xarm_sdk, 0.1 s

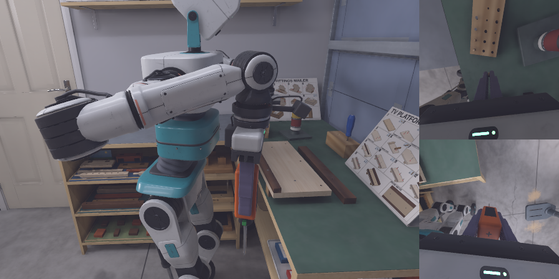R 298 -421 232, -1 0 -100, -2 -100 0, 42. L 299 513 93, 0 1 -100, 96 27 0, 6. Base. Camera 338 -871 542, -23 90 -36, 97 24 -2
right.set_servo_cartesian([297.5, -420.6, 232.2, 180.0, 0.8, -0.9])
right.set_gripper_position(278)
left.set_servo_cartesian([299.1, 513.5, 93.5, 179.9, -0.4, 105.9])
left.set_gripper_position(41)
base.move(0.0, 0.0, 0.0)

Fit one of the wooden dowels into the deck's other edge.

right.set_servo_cartesian([297.2, -420.3, 233.5, 180.0, 0.8, -0.9])
right.set_gripper_position(211)
left.set_servo_cartesian([319.9, 463.6, 100.0, 180.0, -0.1, 105.8])
left.set_gripper_position(0)
base.move(-0.1, -0.1, 0.0)
